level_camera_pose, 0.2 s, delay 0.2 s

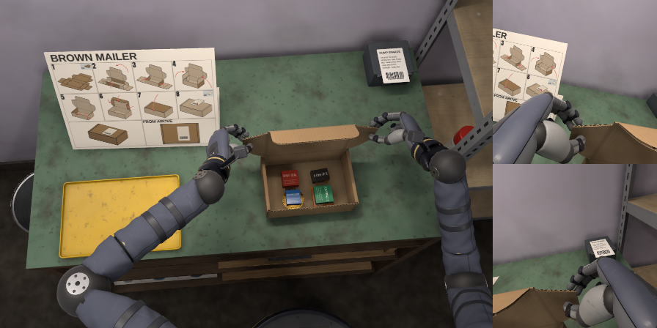R 325 1082 506, -67 71 21, 31 1 95, 17, tips 15 30 125, 24 62 126, 6 62 126, -10 40 66, -22 40 59. L 3 1083 475, 63 71 33, 47 -1 -88, 15, tips 16 -34 123, 23 -64 125, 6 -63 125, -10 -40 65, -22 -39 59. Base. Camera 1266, 0 93 36, 100 0 0
R581770376433571521531501595017t500500500i500500500m500500500r500500500l500500500 L501771369563571533547499412015t500500500i500500500m500500500r500500500l500500500 B500500500

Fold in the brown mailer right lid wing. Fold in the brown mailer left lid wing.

R581770376433571521531501595006t500506500i500495500m500494500 L501771369562571533547499412010t499501501i500507501m500503501r500500501l500500501
